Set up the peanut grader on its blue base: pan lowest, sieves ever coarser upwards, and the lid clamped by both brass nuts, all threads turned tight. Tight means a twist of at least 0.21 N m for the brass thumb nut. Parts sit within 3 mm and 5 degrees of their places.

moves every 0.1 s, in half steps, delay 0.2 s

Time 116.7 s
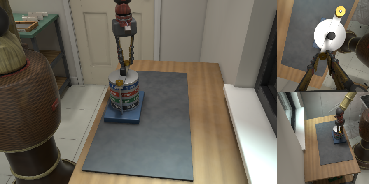C535 R486627490500600500400500497027e413482479

R499496498500628500500
R499496498499626498500
R499496498499626498500
R499496498499626498500
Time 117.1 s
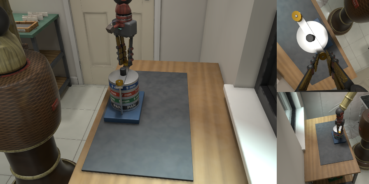C535 R486627490500600500435500576027e413482479

R498496499499626498500
R498496499499626498500
R498496499499626498500
R498496499500626500500
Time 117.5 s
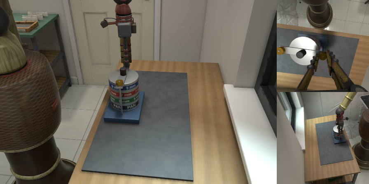C535 R486627490500600500519500598027e413482479

R498496499500626500500
R498496499502626499500
R498496499502626499500
R498496499500626500500
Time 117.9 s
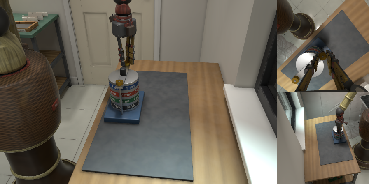C535 R486627490500600500588500548027e413482479

R498496499500626500500
R498496501500626500500
R498496501500626500500
R498496501500626500500
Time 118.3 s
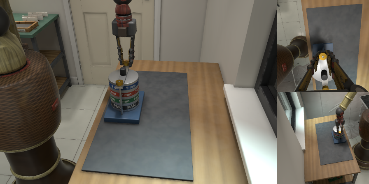C535 R486627490500600500592500462027e413482479

R498496501500618500515
R498496501500572500500
R498496501499524498500
R498496501499498498500
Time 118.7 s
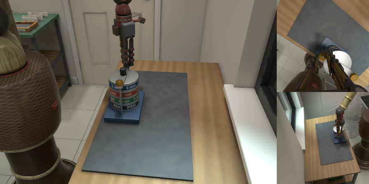C535 R486627490500600500541500409027e413482479

R498496501500496500500
R498496499
hold
hold
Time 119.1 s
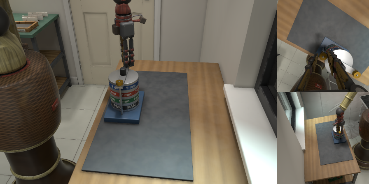C535 R486627490500600500542500409042e413482479

hold
hold
R498496499500452500500
R498498499500406500497
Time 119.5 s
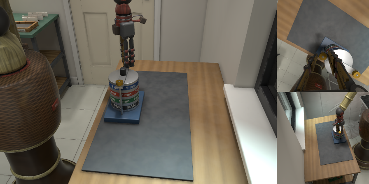C535 R486627490500600500542500409042e413482479

R498498499500382500500
R497498497500380500500
R497496497500378500500
R497496497500380500500
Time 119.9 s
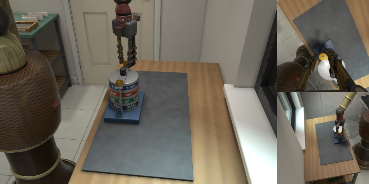C535 R486627490500600500592500461039e413482479

R498496499500380500500
R498496499500380500500
R498496499500380500500
R497496497500380500500
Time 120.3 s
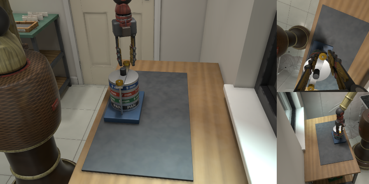C535 R486627490500600500590500544039e413482479

R497498497500380500500
R499498496500378500500
R499496498500378500500
R499496498500380500500
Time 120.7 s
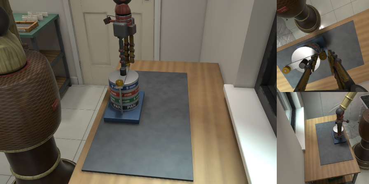C535 R486627490500600500526500596039e413482479

R498496499500380500500
R498498499500380500500
R498496499500380500500
R498498499500380500500
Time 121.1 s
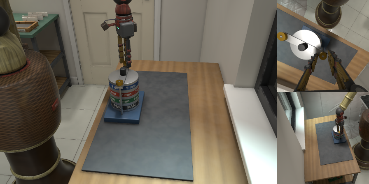C535 R486627490500600500445500583039e413482479

R498496499500380500500
R498498499499378498500
R498496499499378498500
R498496499500380500500
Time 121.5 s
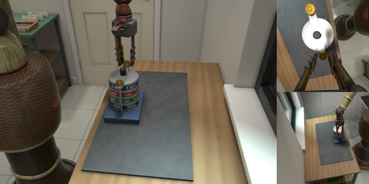C535 R486627490500600500401500513039e413482479

R498496499500380500500
R498498499500380500461
R496498499500380500500
R498496499500388500500
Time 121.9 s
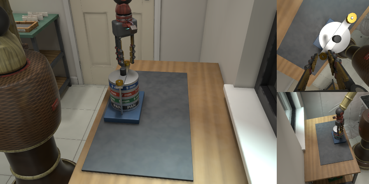C535 R486627490500600500425500434039e413482479

R498496499500426500500
hold
hold
R498496501501508498500
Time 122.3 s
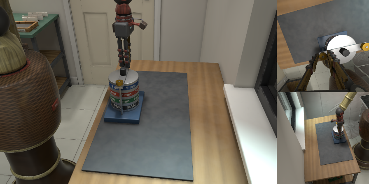C535 R486627490500600500470500405028e413482479

R498496501499548498500
R498496501500592500500
R498496501502618499500
R500496500502624499500
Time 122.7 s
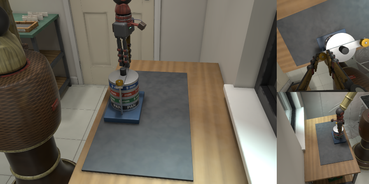C535 R486627490500600500442500419027e413482479

R500496500502624499500
R500496500502624499500
R500496500502624499500
R500496500502626499500
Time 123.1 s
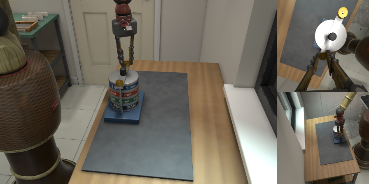C535 R486627490500600500400500491027e413482479

R500496500501626498500
R499496498501624498500
R499496498501624498500
R499496498501624498500
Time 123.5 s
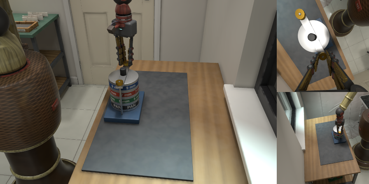C535 R486627490500600500429500570027e413482479

R499496498499626498500
R499496498499626498500
R499496498499624498500
R499496498501624498500
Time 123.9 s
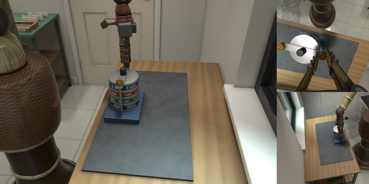C535 R486627490500600500508500600027e413482479

R498496499502624499500
R498496499502626499500
R498496501500626500500
R500496500499616498500
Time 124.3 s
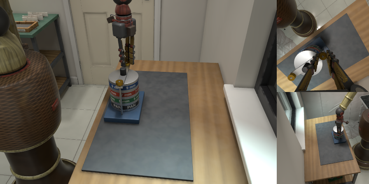C535 R486627490500600501581500559028e413482479

R499496498499576498500
hold
R497496497500508500500
hold
